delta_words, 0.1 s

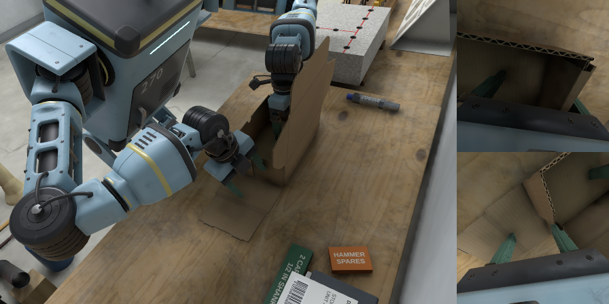R -34 613 526, 32 94 12, 71 -33 62, 72. L 86 643 740, 6 100 -3, 56 -1 83, 108. Base. Camera 658, -10 70 71, 99 14 0

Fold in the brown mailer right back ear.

R right 39 up 3 away 23 tipnear 7 ccw 9 tipright 3 open 1 L down 11 away 1 tipaway 2 tipright 1 open 2 B500500500
